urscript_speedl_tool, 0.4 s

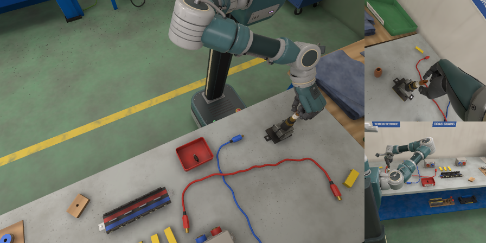R 394 601 337, -2 100 -1, 66 0 -75, 12, tips 15 28 125, 15 66 126, 7 43 74, -10 40 66, -21 39 60. Base. Camera 1608, -3 89 46, 100 3 0

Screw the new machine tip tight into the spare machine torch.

speedl(in_tool([0.002, 0.004, 0.001, -0.01, 0.00, -0.85]), a=5)
rq_move(224)
set_thumb([0.000, 0.000, 0.000])
set_index([0.000, 0.000, 0.000])
set_middle([0.000, 0.000, 0.000])
set_ring([0.000, 0.000, 0.000])
set_little([0.000, 0.000, 0.000])
set_base([0.000, 0.000, 0.000])
